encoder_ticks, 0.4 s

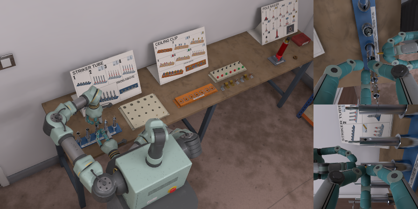R joints 50 7 -110 108 13 -143 4, 478 29 109, 100 0 0, 0 50 -87, 0, tips 0 -8 147, 8 5 146, -6 4 147. L joints 97 15 -106 85 -109 91 -117, 532 40 146, 0 0 -100, -93 -37 0, 10, tips 0 13 146, 11 -6 146, -11 -6 147. Torso joints 365. Base. Camera -476 455 1687, 48 -40 -78, -52 -85 11
2620,2131,799,3272,2197,424,2091,0,0,-8,147,8,5,146,-6,4,147,3154,2214,840,3013,811,3084,718,10,0,13,146,11,-6,146,-11,-6,147,365,0,0,2048

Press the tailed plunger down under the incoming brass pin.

2627,2129,798,3265,2198,435,2091,0,0,-4,145,2,1,143,-1,1,144,3153,2214,840,3013,810,3084,719,10,0,13,146,11,-7,147,-11,-7,147,365,0,0,2048
